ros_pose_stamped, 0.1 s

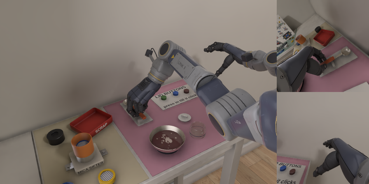R 540 -310 936, 72 19 -67, 67 -41 61, 96, tips 15 -12 123, 21 106 124, 4 106 125, -13 107 122, -28 104 102. L 608 28 852, 10 -2 -99, -27 -96 0, 7, tips 16 -38 122, 24 -61 125, 5 -60 124, -10 -40 61, -21 -40 55. Base. Camera 87 460 1358, 65 -54 -53, -67 -73 -7
right_pose: {position: {x: 0.5403, y: -0.3098, z: 0.9364}, orientation: {x: 0.748, y: 0.523, z: 0.384, w: 0.140}}
right_gripper: {position: 0.0960}
right_thumb: {thumb_x: 0.0150, thumb_y: -0.0120, thumb_z: 0.1231}
right_index: {index_x: 0.0211, index_y: 0.1057, index_z: 0.1242}
right_middle: {middle_x: 0.0040, middle_y: 0.1063, middle_z: 0.1253}
right_ring: {ring_x: -0.0125, ring_y: 0.1067, ring_z: 0.1216}
right_little: {little_x: -0.0281, little_y: 0.1044, little_z: 0.1022}
left_pose: {position: {x: 0.6082, y: 0.0282, z: 0.8515}, orientation: {x: 0.989, y: -0.136, z: 0.052, w: 0.005}}
left_gripper: {position: 0.0070}
left_thumb: {thumb_x: 0.0161, thumb_y: -0.0384, thumb_z: 0.1224}
left_index: {index_x: 0.0243, index_y: -0.0606, index_z: 0.1245}
left_middle: {middle_x: 0.0049, middle_y: -0.0602, middle_z: 0.1236}
left_ring: {ring_x: -0.0095, ring_y: -0.0400, ring_z: 0.0606}
left_little: {little_x: -0.0209, little_y: -0.0400, little_z: 0.0552}
base: {forward: 0.0000, left: 0.0000, turn_left: 0.000}

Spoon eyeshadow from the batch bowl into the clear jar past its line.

right_pose: {position: {x: 0.5401, y: -0.3097, z: 0.9365}, orientation: {x: 0.748, y: 0.523, z: 0.384, w: 0.140}}
right_thumb: {thumb_x: 0.0149, thumb_y: -0.0120, thumb_z: 0.1231}
left_pose: {position: {x: 0.6083, y: 0.0283, z: 0.8638}, orientation: {x: 0.989, y: -0.136, z: 0.052, w: 0.005}}
left_gripper: {position: 0.0000}
left_thumb: {thumb_x: 0.0211, thumb_y: -0.0784, thumb_z: 0.0964}
left_index: {index_x: 0.0193, index_y: -0.0356, index_z: 0.1125}
left_middle: {middle_x: 0.0049, middle_y: -0.0392, middle_z: 0.1116}
left_ring: {ring_x: -0.0095, ring_y: -0.0400, ring_z: 0.0584}
left_little: {little_x: -0.0209, little_y: -0.0400, little_z: 0.0532}
